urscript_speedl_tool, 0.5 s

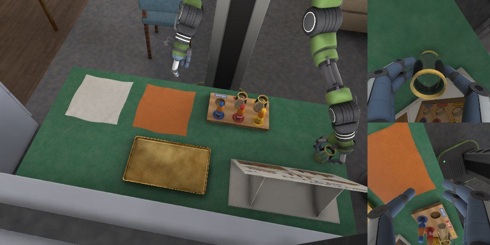R 4 828 756, 1 100 0, 48 -1 87, 50, tips 0 -34 145, 12 33 146, -12 33 147. L 604 933 397, -1 100 1, 50 1 -86, 48, tips 0 34 145, 12 -32 147, -12 -30 147. Base. Camera 979, 2 86 50, 100 -2 0

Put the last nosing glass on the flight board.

speedl(in_tool([0.000, 0.000, 0.000, 0.00, 0.00, 0.00]), a=5) # right
rq_move(155) # right
set_thumb([0.000, 0.000, 0.000]) # right
set_index([0.000, 0.000, 0.000]) # right
set_middle([0.000, 0.000, 0.000]) # right
speedl(in_tool([-0.001, -0.003, -0.030, 0.00, 0.00, 0.00]), a=5) # left
rq_move(192) # left
set_thumb([0.000, -0.016, -0.005]) # left
set_index([0.000, 0.016, -0.003]) # left
set_middle([0.000, 0.015, -0.003]) # left
set_base([0.000, 0.000, 0.000])
